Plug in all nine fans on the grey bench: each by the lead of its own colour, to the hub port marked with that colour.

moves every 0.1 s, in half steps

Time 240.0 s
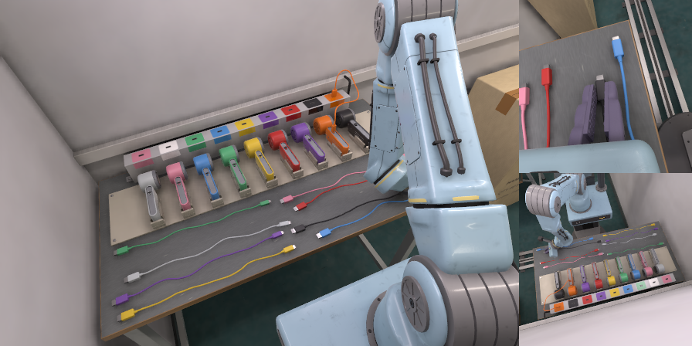C547 R603657378577558528535500406011e556547369

R513440519499512502500
R525438537498522504500
R535446553498534504500e521460468
R539456565499540506500e544478480
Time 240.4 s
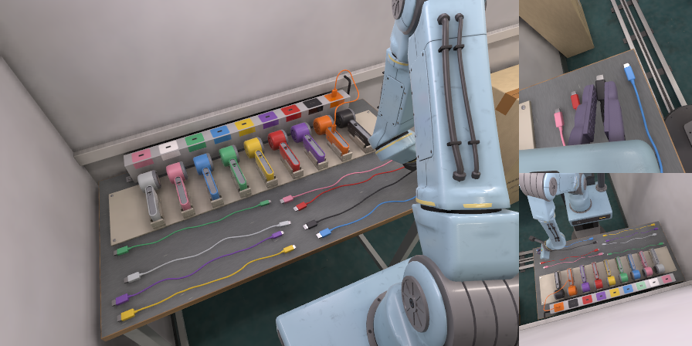C547 R608646384579559518522500402011e558535360

R536462566500542511500e550492492
R522466564501542518500e545498496
R501472562501542527500
R483480554505540533500
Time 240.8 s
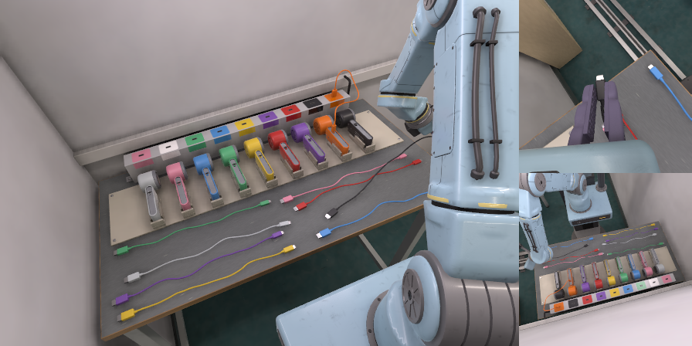C547 R614637400572569490486500401011e569534359

R467486544507538538500
R455490537511534540500
R450494533515532540500
R447496531517530540500
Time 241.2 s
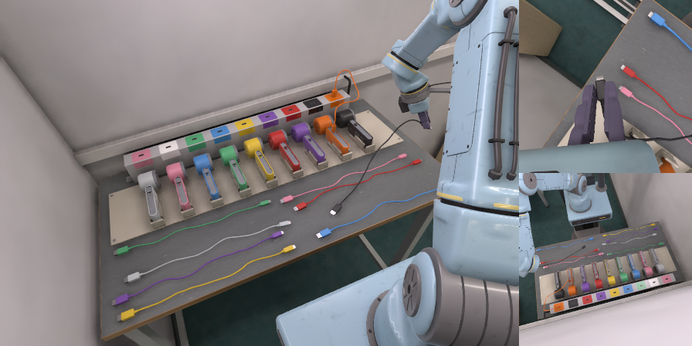C547 R605634409544588481460501408011e577535358

R446496528518530539500
R446498528522530538500
R444498528525532537500
R444496528526532536500
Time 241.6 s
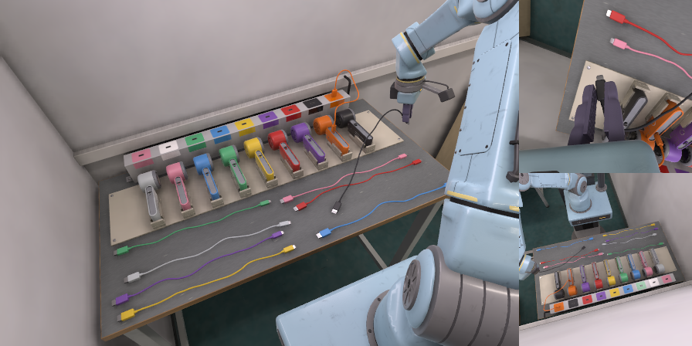C547 R593633416514599490440500420011e585535355

R444496528527530534500
R446498528530530531500
R447498527533530530500
R445498526533530528500
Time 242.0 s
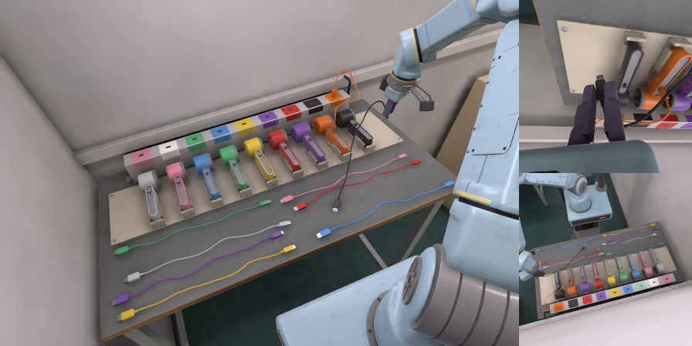C547 R582633421492599509425500434011e590533351

R447498527534530526500
R447502527536530523500
R447506527537530521500
R453522523532524516500
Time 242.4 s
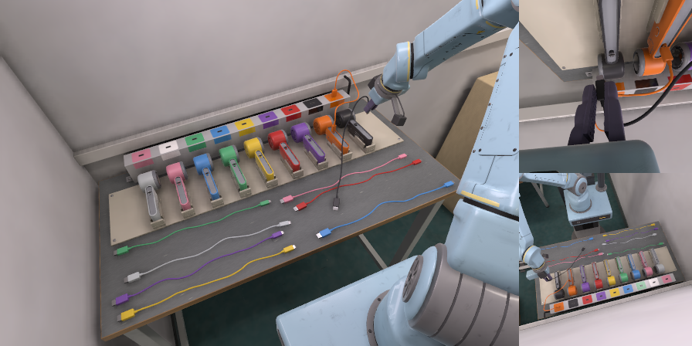C547 R569633429479588542411500455011e591531349

R469540515522518510500
R483540508513510506500
R493528501505504502500
R498514499
